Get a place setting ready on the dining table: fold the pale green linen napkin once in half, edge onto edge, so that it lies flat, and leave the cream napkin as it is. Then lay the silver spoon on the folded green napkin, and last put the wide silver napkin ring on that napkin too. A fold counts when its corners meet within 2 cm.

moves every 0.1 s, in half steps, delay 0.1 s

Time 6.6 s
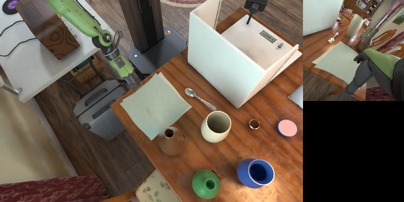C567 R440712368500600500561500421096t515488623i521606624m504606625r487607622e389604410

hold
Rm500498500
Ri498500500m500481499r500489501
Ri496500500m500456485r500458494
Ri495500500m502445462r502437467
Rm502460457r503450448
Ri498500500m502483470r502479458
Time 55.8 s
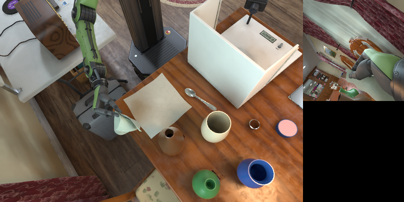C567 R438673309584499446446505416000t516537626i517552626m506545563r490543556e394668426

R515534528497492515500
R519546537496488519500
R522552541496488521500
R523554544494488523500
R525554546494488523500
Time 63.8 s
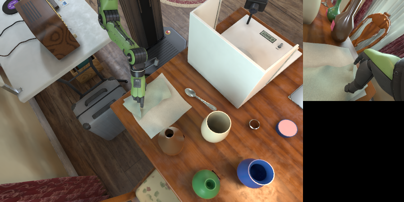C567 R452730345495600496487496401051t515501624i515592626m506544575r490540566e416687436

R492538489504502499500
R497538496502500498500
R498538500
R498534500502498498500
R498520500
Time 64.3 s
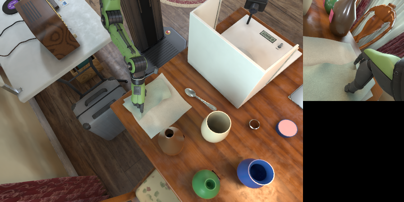C567 R451740343497600499486499401051t515501624i515592626m506544575r490540566e420686433

R500502500
R500478502498502500500
R503456504498502502500
R514442511499496504500
R531442525499490504500
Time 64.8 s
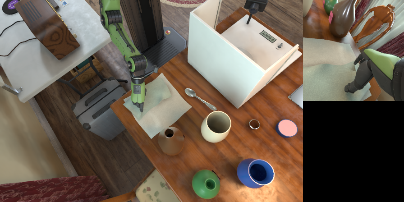C567 R451735344496600499486498401051t515501624i515592626m506544575r490540566e420686434

R553464543498480502500
R570488556500474500500
R570502558502474498500
R560506548502478498500
R543520534502484498500
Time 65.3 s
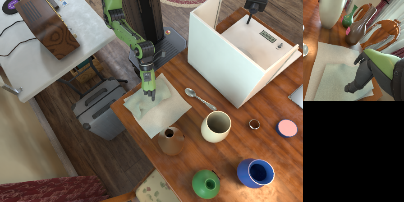C567 R466729356496600498505498400051t515501624i515592626m506544575r490540566e422690440

R527530521502490498500
R512538510502494498500
R505542503
R502542500502498498500
R500534500
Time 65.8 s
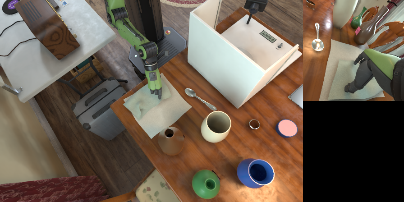C567 R471738360498600499513499401051t515501624i515592626m506544575r490540566e424693444

R500520500
R500504500
R500478500
R500456502498502500500
R502442512493500497500
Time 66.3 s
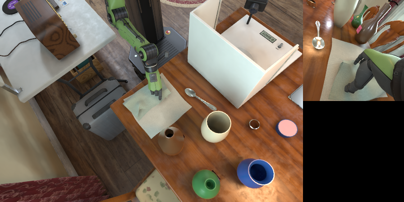C567 R471738360498600499513499401051t515501624i515592626m506544575r490540566e425693445

R501440524489498494500
R499454539482494489500
R500474551478490482500
R503486557477486478500
R503488557479486477500
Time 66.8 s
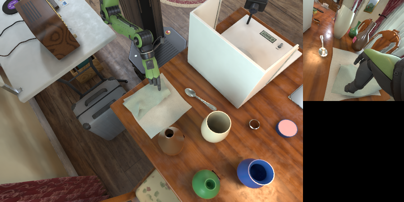C567 R471727368509598484517483403051t515501624i515592626m506544575r490540566e414695452

R502490555484486479500
R502490551486486478500
R501492538488488482500
R501496528494492489500
R503500514497496494500
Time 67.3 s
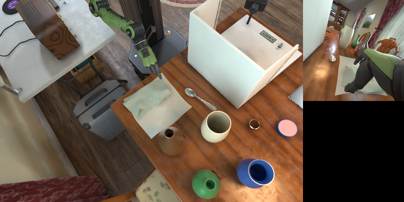C567 R472724380529592474524466409051t515501624i515592626m506544575r490540566e398693465

hold
hold
hold
R498502498505504505500
R495504493510510512500
R493506487516514517500
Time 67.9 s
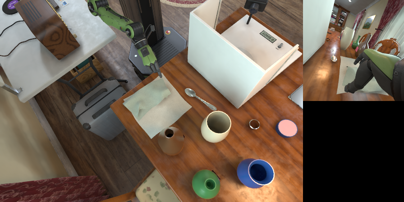C567 R472724381529592474524467409051t515501624i515592626m506544575r490540566e397693466

R491508483520516521500
R489510484523516522500
R487510484525516522500
R488510482525516522500
R488510482527514521500
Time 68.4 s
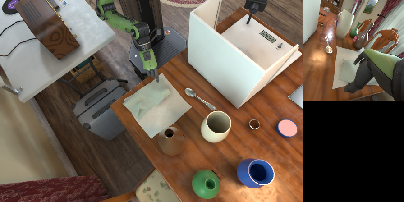C567 R469727378509599489514488402051t515501624i515592626m506544575r490540566e408695459

R491510483524512518500
R491512485521510514500
R495524485521508512500
R499534484520508510500
R504540489513504506500
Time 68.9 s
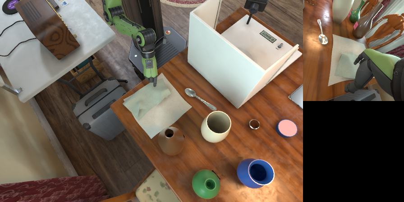C567 R466731374493599510504510401051t515501624i515592626m506544575r490540566e420695449

R509540492506500499500
R519528492502494498500
R528514488500490498500
R536504485500488498500
R539502482500488498500
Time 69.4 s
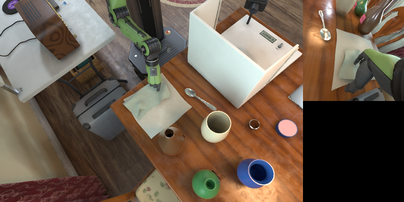C567 R470739372492598517506517402051t515501624i515592626m506544575r490540566e427694446

R539500482500486498500
R538500485500486498500i500500499
R538500485500488498500
R538500485500488500500
R537500483500488500500i500501500
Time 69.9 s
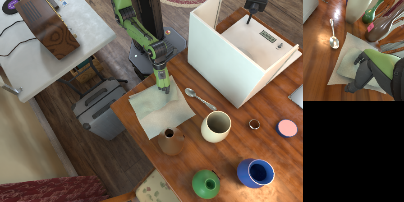C567 R480739367491598516517517403051t515501624i515591625m506544575r490540566e436693443

R537498483500490500500
R532484486500492500500
R524470489498492500500
R508454498494494501500
R491446508490494500500
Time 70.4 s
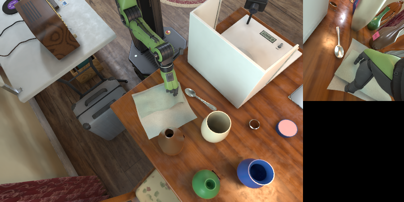C567 R488736363490598515526517405051t515501624i515592625m506544575r490540566e443690439

R472450515484490501500
R460460524476486503500
R454468525474482503500
R456474525474482505500
R465480519478484504500
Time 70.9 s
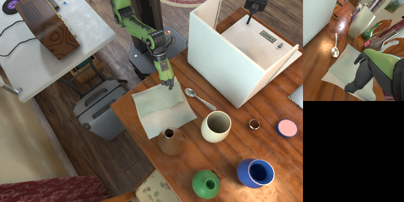C567 R481724367488599497537502407052t515501624i515592625m506544575r490540566e432694445

R478488514486490503500
R491494508494494501500
hold
R500500498500500500500
hold
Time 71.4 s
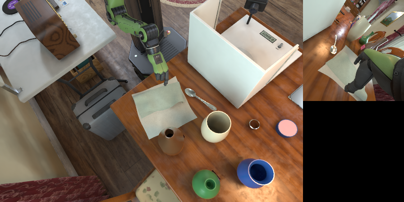C567 R476721370487598484545492411051t515501624i515592625m506544575r490540566e423696450

hold
hold
R506508499501494506500
R511516496504488511500
R515524493505484517500
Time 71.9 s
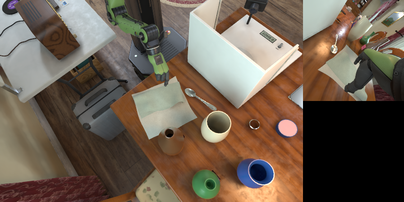C567 R476722369484598485547494412051t515501624i515592625m506544575r490540566e423696450

R517532491508480519500
R519534490508476521500
R519532490508476519500
R515530493505480515500
R511530494504484511500
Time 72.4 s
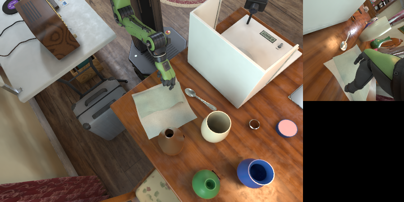C567 R480730367470595487563509423051t515501624i515592625m506544575r490540566e433695447

R507532497503488507500
R504532499503494504500
R502532500
R500528500500498500500
R500518500
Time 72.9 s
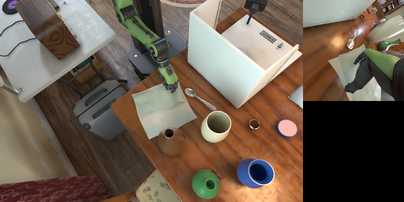C567 R481739366467593487568514428051t515501624i515592625m506544575r490540566e436694446

R498506502
R489500506500504500500
R478500512500506500500
R472500515500506500500
R470500516500506500500
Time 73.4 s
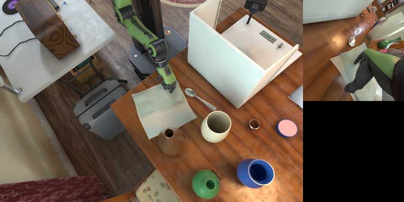C567 R478740368466593487567514427052t515501624i515592625m506544575r490540566e434695448

R470498516500506500500
R473500517500506500500
R473500517500506500500
R476496515500506500500
R485478509500504502500
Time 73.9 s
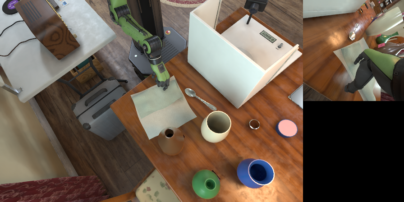C567 R471740372466593489562514423052t515501624i515592625m506544575r490540566e427697452

R496460501498500502500
R513454491496496501500
R527460483492490500500
R544478473487480496500
R556496465483474495500
